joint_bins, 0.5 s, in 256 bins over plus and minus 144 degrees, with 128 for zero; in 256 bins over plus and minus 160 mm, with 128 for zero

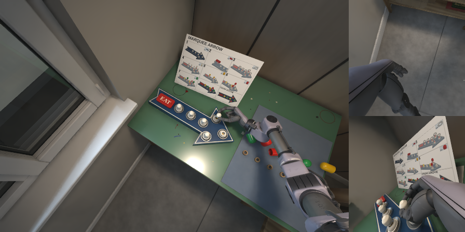R joints 1 31 60 124 -47 -32, 461 -338 907, 29 89 -36, 95 -31 0, 18, tips 16 30 124, 22 64 125, 5 63 125, -12 43 56, -28 40 51. L joints -34 0 51 6 -32 0, -168 256 660, -79 -9 -61, -61 -3 79, 96, tips 15 12 123, 26 -105 124, 5 -106 125, -16 -106 122, -40 -102 103. Torso joints 646. Base. Camera 214 -15 1733, 35 -10 -93, -27 -96 0

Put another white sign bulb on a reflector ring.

130 127 124 129 126 125 44 126 113 132 129 136 130 128 135 131 128 128 128 128 128 128 128 128 128 128 128 128 255 128 128 128 128 128 128 128 128 128 128 128 128 128 128 128 128 128 128 128
